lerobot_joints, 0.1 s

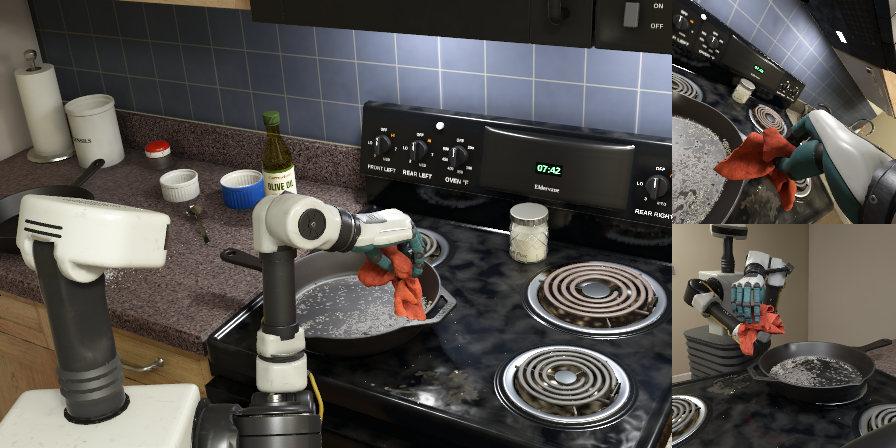R joints 57 -7 112 -59 -107 16, 497 -329 1098, 21 -33 -92, 47 -79 39, 3, tips 16 34 125, 22 51 126, 4 53 126, -13 48 122, -27 49 110. Torso joints 246. Camera -713 -348 1801, 88 9 -46, 5 -99 -9
{"j1.pos": 57.5, "j2.pos": -7.3, "j3.pos": 111.5, "j4.pos": -58.7, "j5.pos": -107.2, "j6.pos": 15.5, "grip.pos": 3, "thumb_x.pos": 15.9, "thumb_y.pos": 34.3, "thumb_z.pos": 124.7, "index_x.pos": 22.4, "index_y.pos": 51.3, "index_z.pos": 125.9, "middle_x.pos": 3.8, "middle_y.pos": 53.0, "middle_z.pos": 126.3, "ring_x.pos": -12.6, "ring_y.pos": 47.5, "ring_z.pos": 121.6, "little_x.pos": -27.2, "little_y.pos": 49.4, "little_z.pos": 109.5, "t1.pos": 246.2}

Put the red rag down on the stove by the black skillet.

{"j1.pos": 61.7, "j2.pos": -9.7, "j3.pos": 101.7, "j4.pos": -55.8, "j5.pos": -107.8, "j6.pos": 21.7, "grip.pos": 0, "thumb_x.pos": 17.1, "thumb_y.pos": 52.0, "thumb_z.pos": 117.9, "index_x.pos": 20.5, "index_y.pos": 41.1, "index_z.pos": 122.3, "middle_x.pos": 3.8, "middle_y.pos": 47.5, "middle_z.pos": 123.0, "ring_x.pos": -12.4, "ring_y.pos": 46.8, "ring_z.pos": 121.3, "little_x.pos": -27.1, "little_y.pos": 49.4, "little_z.pos": 109.5, "t1.pos": 246.1}
